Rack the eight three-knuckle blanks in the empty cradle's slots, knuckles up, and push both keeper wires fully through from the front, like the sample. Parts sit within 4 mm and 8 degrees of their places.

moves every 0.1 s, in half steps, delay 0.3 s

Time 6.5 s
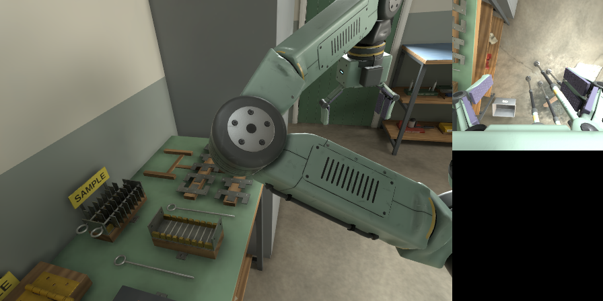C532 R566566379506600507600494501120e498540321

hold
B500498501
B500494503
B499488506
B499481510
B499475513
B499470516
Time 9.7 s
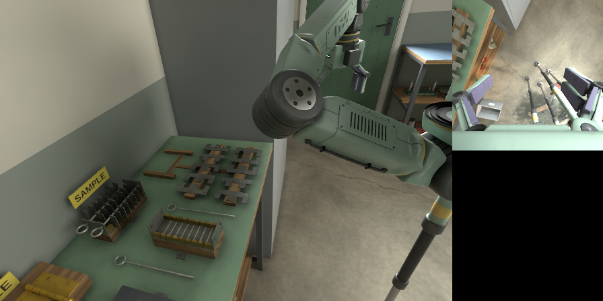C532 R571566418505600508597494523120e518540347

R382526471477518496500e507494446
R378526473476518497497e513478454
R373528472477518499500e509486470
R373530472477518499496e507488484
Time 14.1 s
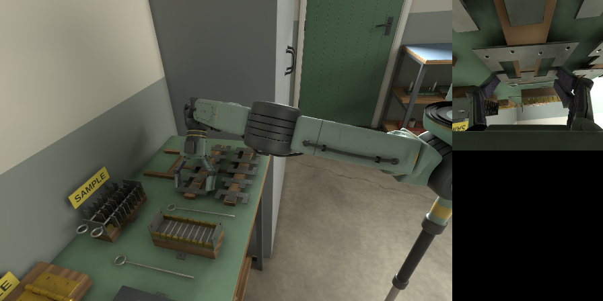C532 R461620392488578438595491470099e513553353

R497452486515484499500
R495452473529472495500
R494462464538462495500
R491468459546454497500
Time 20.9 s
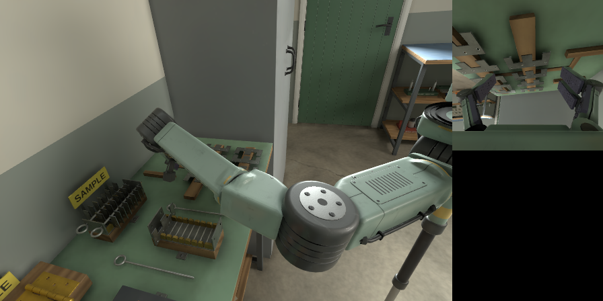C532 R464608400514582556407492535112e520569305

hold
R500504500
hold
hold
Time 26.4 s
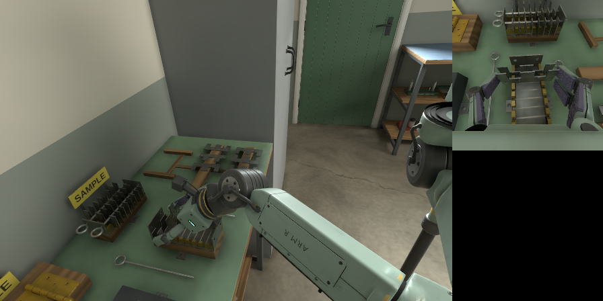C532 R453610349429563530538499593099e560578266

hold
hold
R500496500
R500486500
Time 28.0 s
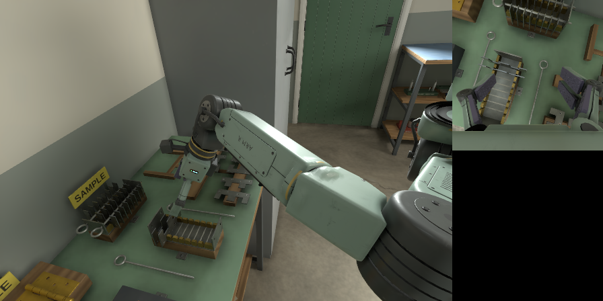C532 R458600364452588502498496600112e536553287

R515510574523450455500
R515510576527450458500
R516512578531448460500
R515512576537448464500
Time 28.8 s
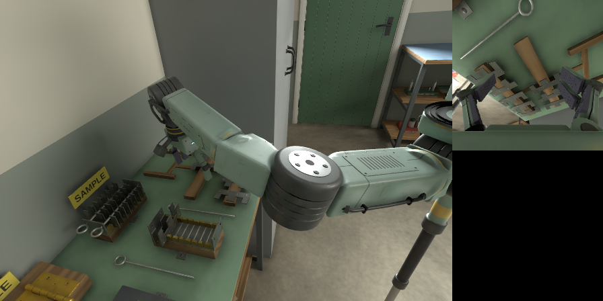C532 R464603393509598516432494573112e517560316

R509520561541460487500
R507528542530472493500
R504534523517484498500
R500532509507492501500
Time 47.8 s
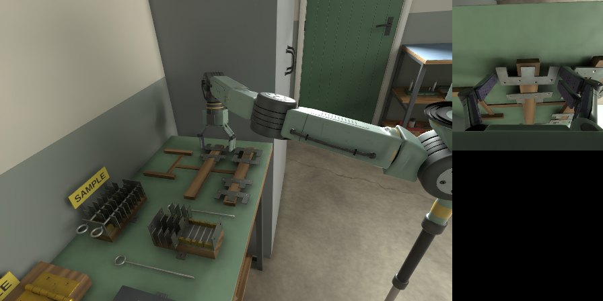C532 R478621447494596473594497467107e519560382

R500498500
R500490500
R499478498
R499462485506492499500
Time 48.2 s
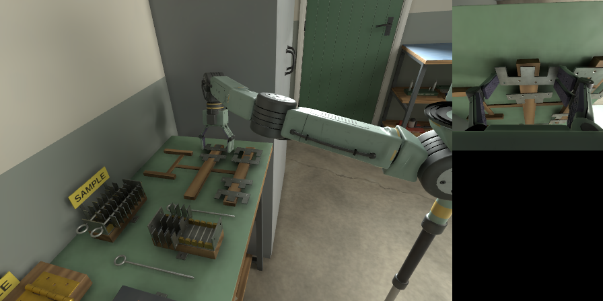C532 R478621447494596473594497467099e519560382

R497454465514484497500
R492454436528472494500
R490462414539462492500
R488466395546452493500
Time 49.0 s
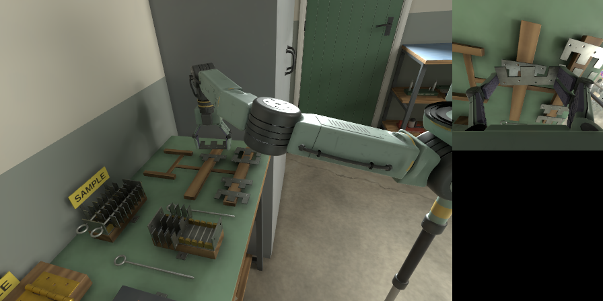C532 R476608431501600498600499493099e513553350

R485478390548450512500e577540321
R485482390546452518500
R484484392542452523500
R484486392539452526500
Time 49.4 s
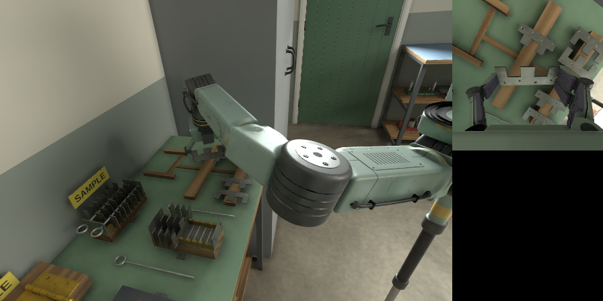C532 R473603408492594532596499527099e521556310

R483486391539452529500
R481490387536452533500
R483492386533452535500e618578424
R486494387528452539500
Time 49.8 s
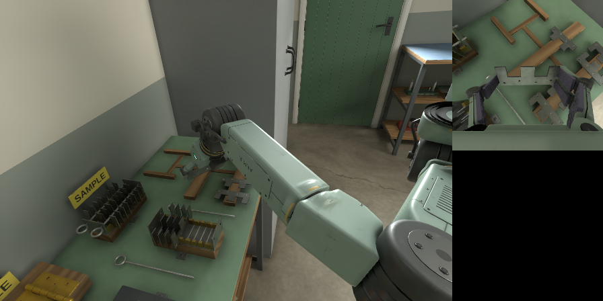C532 R470600386463578551581500559099e541564279

R485496385526450543500
R486504403521458539500
R486516421515464531500
R491532450506478519500
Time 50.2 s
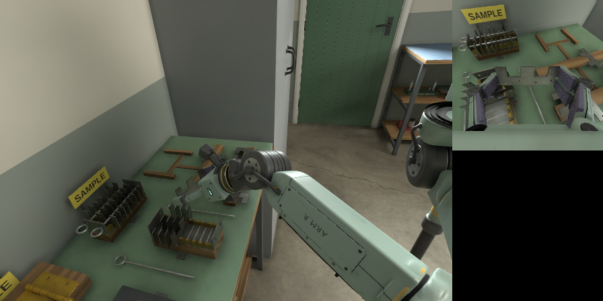C532 R467598363429551549556500583099e565580263

R496542477503488510500e527570517
R499538494
R499528498
R499514498
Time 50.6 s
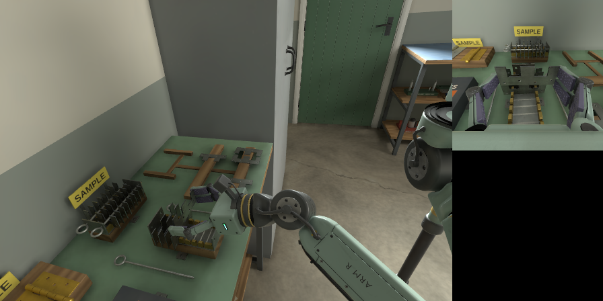C532 R464601347410529534535500594099e580607263

hold
hold
hold
R500506500498498501500
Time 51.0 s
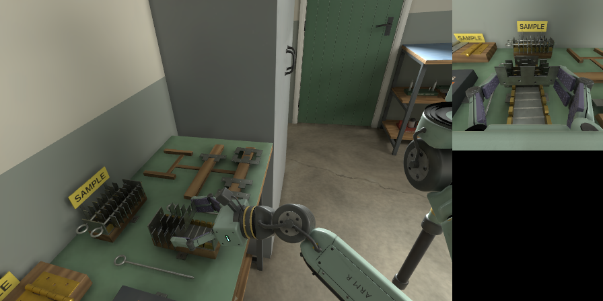C532 R464606346409527532533500594099e582613265

R497514499499498503500
R497522499500498504500
R499528498
R500526500
R496524500
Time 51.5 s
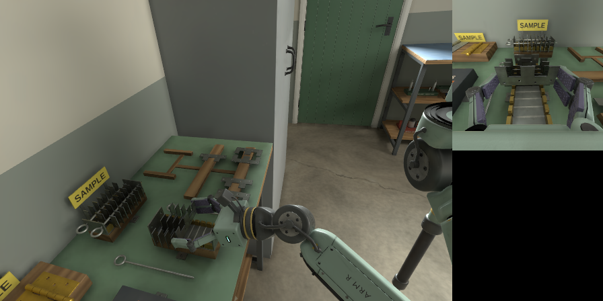C532 R464608346409527531533500595099e583614265

R498510501
R498504501498500501513
R498504501
hold
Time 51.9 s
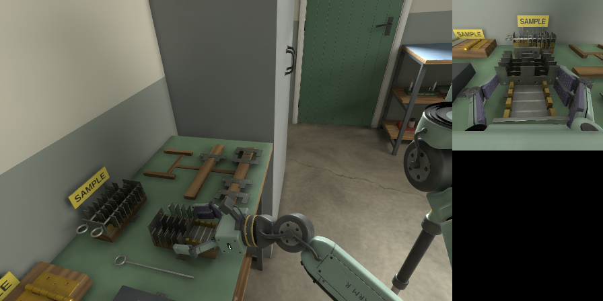C532 R464612345409526531532500595099e585619267

hold
R500498500
R502488499
R502472499500498500500e492480490
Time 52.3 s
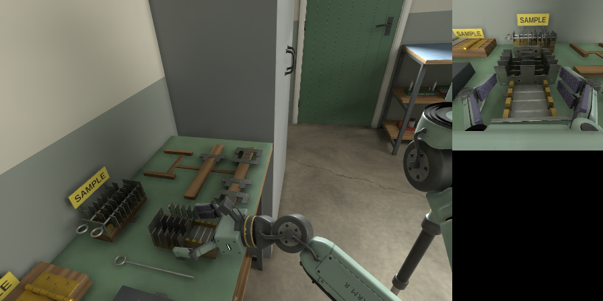C532 R464613346409526531533501595112e585619267

R507452501501496497500
R509440504498492492500
R514448513495482478500e427434492
R519464522494470464500e390412503
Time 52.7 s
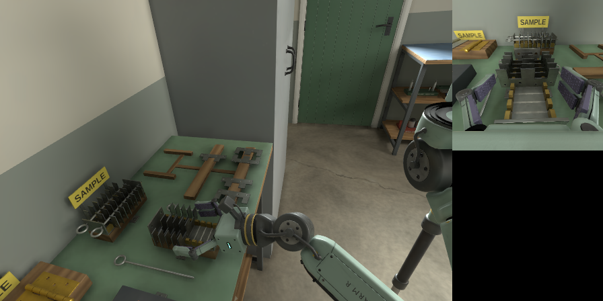C532 R464610345408526531532501595112e584618267

R524480530495460453500
R525490534495454446500
R526498536500450443500e348396572
R528500535505450443500e377386575
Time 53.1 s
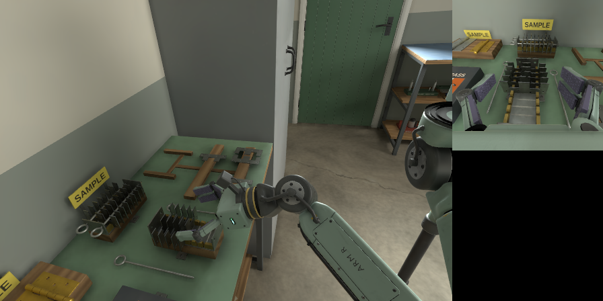C532 R467601347410539519521500598112e571605265

R529500536509452442500e410370568
R529502536513454445500e440374560
R529504536519452446500e458390557
R529506536523452451500e476406547
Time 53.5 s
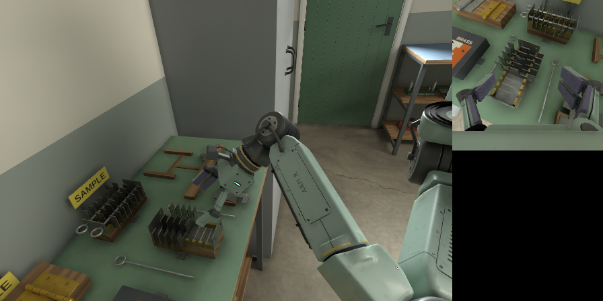C532 R472600355430571493487497599112e542584277

R530510538529452452500e488426536
R530510538534454454500e489474522
R529514541538454456500e487518509
R528516539540454460500
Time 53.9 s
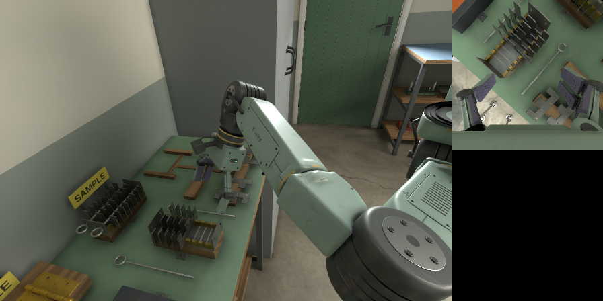C532 R478600362465592485454497589112e533561289

R528520542546452463500
R528520542549452469500
R524524539546456475500
R521528534541462480500
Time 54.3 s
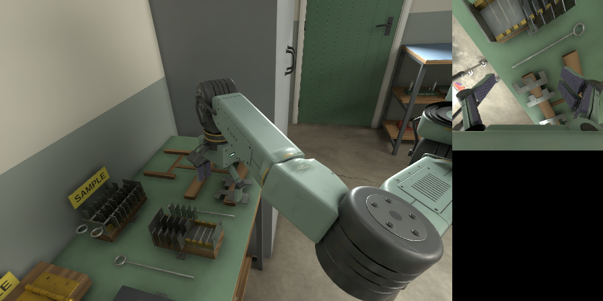C532 R484603370496600503427495568112e530560292

R515536524529474486500
R508538511517486493500
R503532505
R500524500
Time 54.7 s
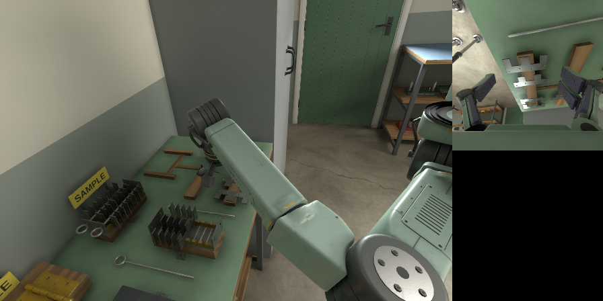C532 R489608378509593535408494539112e534575285

R500512500500500500500
hold
hold
R500500500
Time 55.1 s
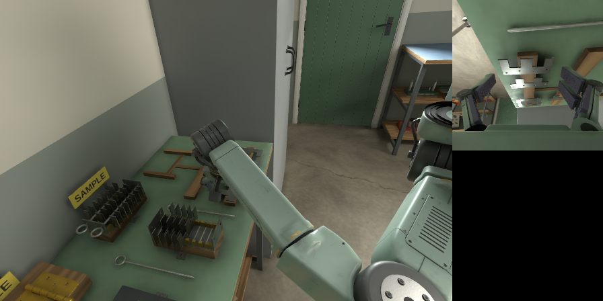C532 R490614380510590543406494533112e536581283

hold
R500504500
R501510502
R501520502500502500500
R499524503
R498522501
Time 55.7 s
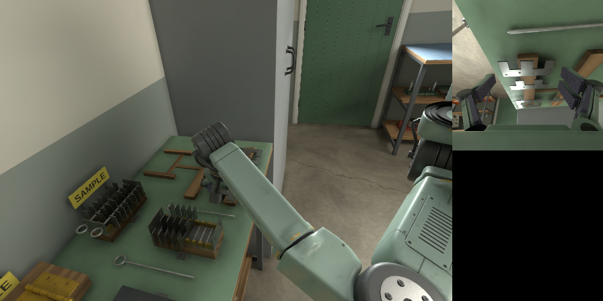C532 R490615380510590543406494533112e536582283

R500516500500500500475e502514499
Re502512499
R500502500
hold
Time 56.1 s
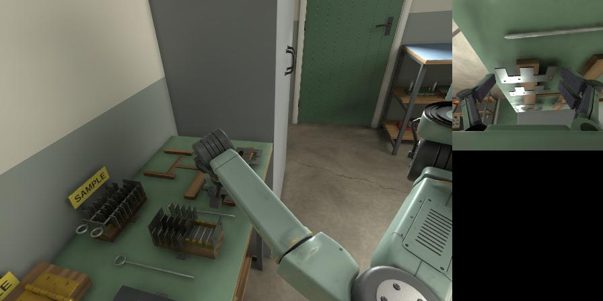C532 R490620380510590543406494534112e536584283

hold
hold
R500500500
R500490500
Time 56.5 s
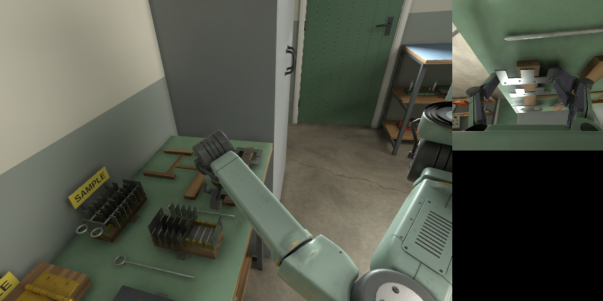C532 R490620380510590543406494534099e536585283

R499476498498502501500
R496460493491510505500
R491448484482520508500
R484450470469532515500
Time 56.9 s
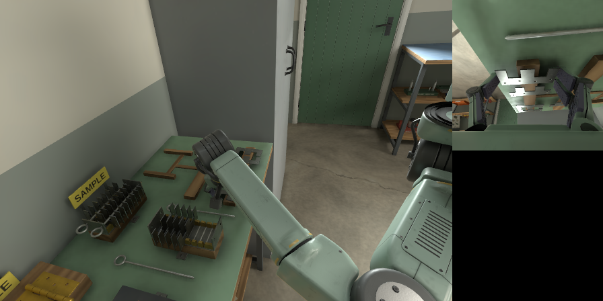C532 R490619380510590543406494534099e536585283

R480458459460544522500
R477466453456550529500
R476470456458550532500
R474474457462550535500
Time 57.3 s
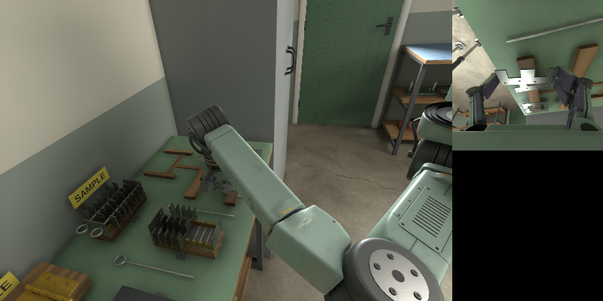C532 R488610376509596527414494550099e533575286

R473476455463552541500
R473478455467552543500
R474480457473552547500
R471482456477552549500
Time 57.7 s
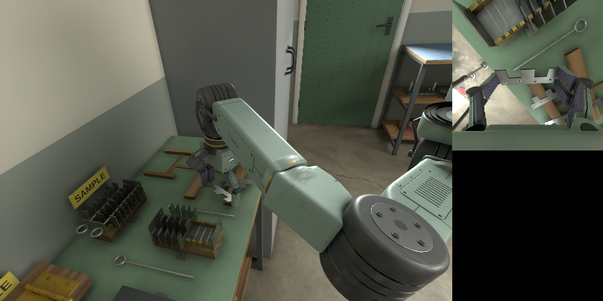C532 R483604367490599498439495579099e532561290

R471484456482550551500e565516435
R472486458488550552500
R474488462494550551500
R475490463498550551500
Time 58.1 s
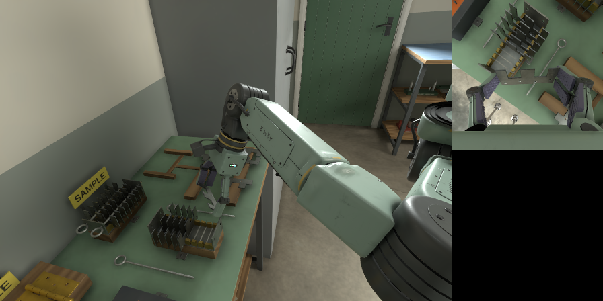C532 R477600358455589490473497596099e540555283

R475494463503550551500
R478502464506548549500
R481510469507540542500
R488528479506526528500e576584481
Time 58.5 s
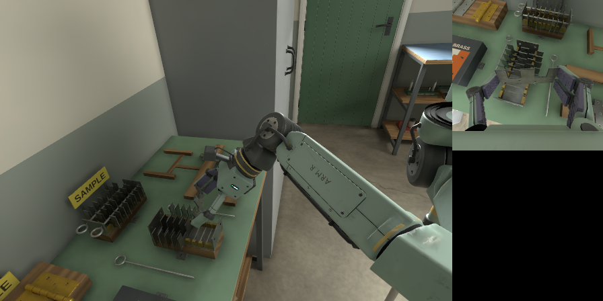C532 R472597350426566508510498600099e557565268

R494542489504514516500e546560493
R498540496
R499530498
R500514500
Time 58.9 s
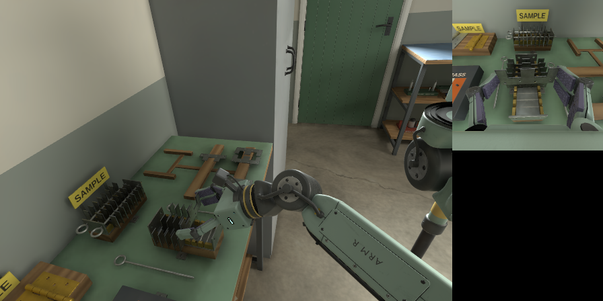C532 R469601344416545530534500594099e578586259

R500506500
hold
hold
R500506500501500497500
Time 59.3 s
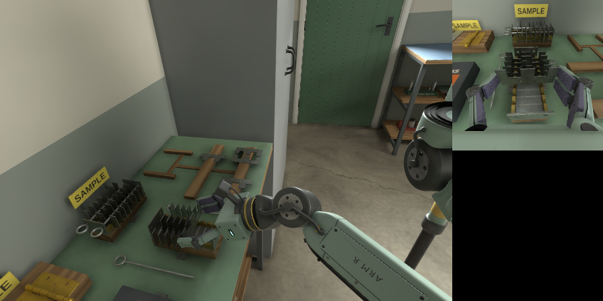C532 R468606344416544531535500594099e581592259

R498514501
R498522501499502498500
R498526501499500498500
R499526498499500498500
R497522499
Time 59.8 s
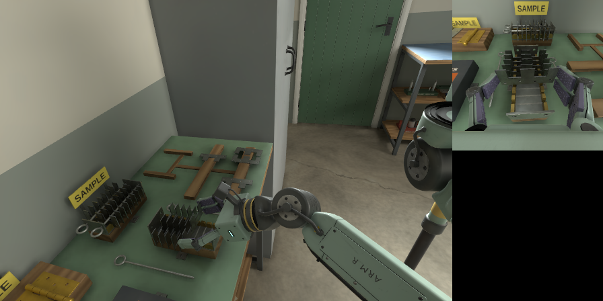C532 R468607344416545531535500594099e581592259

hold
R498504501500500500513
hold
hold
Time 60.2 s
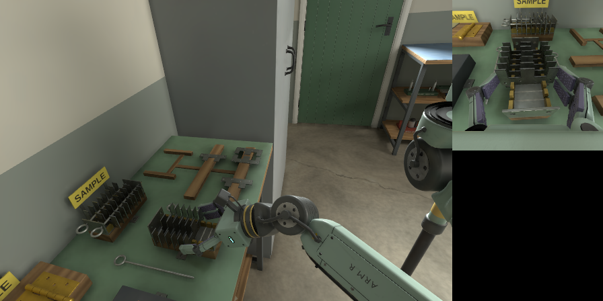C532 R468612344416545531535500594099e581595260

hold
hold
R502488499
R504472498499502498500
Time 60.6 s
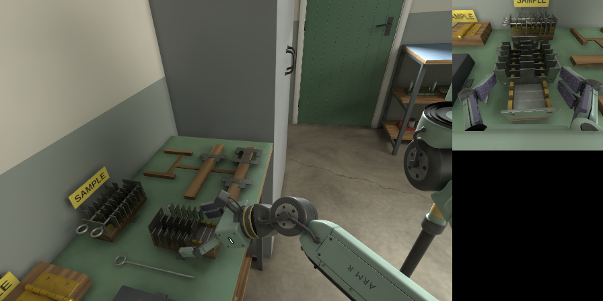C532 R468612344416545531535500594112e581596260

R507454505500504496500e495440491
R510444515498508492500e489420492
R519454535492518482500
R525472555485530472500
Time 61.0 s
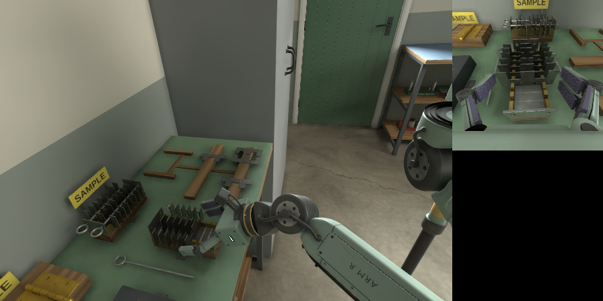C532 R469610344417546531535500594112e581593259

R532488576480542463500
R537498589475548459500
R543504595471552459500
R543506595467552461500
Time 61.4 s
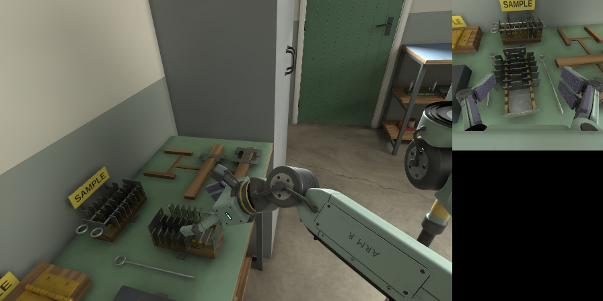C532 R472601350427557538546500589112e576573259

R541508592464552463500
R542508593459552468500
R542508589457550471500
R541508587455550477500e396466626
